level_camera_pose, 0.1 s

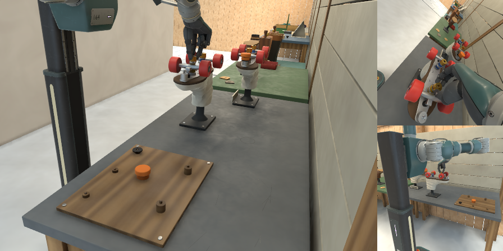R 22 162 976, 0 100 0, 45 0 89, 14, tips 15 33 123, 24 62 125, 4 62 124, -10 40 61, -21 39 55. Base. Camera 1199, 2 40 92, 100 -5 0
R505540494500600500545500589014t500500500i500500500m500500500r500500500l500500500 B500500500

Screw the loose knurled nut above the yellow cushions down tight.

R506540494501600500573499568000t504533484i497482493m501483492r500500497l500500499
